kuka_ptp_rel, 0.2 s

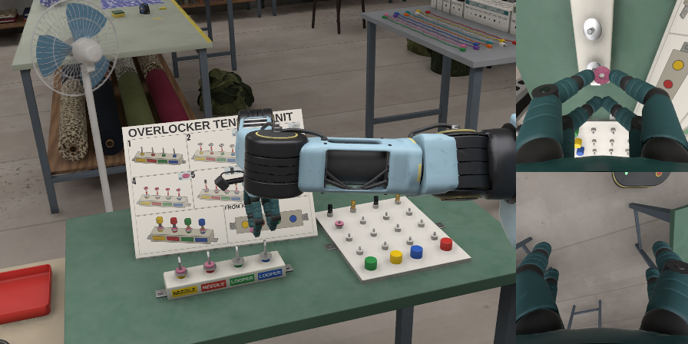R joints -2 119 18 122 -57 87 127, 360 -307 279, 0 0 -100, 0 100 0, 112, tips 19 -66 131, 19 66 131, -19 66 131, -19 -66 131. L joints 59 103 -69 100 -84 79 14, 344 547 112, 1 -1 -100, 96 28 0, 15, tips 19 15 131, 19 -16 131, -19 -6 130, -19 6 130. Torso joints 721. Base. Camera -801 492 770, 90 5 -42, 3 -100 -5

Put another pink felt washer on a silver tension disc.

R: PTP_REL {A1 -0.14, A2 -0.04, A3 -0.09, A4 0.07, A5 -0.15, A6 -0.18, A7 0.02}
L: PTP_REL {A1 0.55, A2 1.59, A3 -2.74, A4 -2.24, A5 0.96, A6 -1.77, A7 -4.13}
L: GRIP(0.4)
SET_torso({t1 1.2})
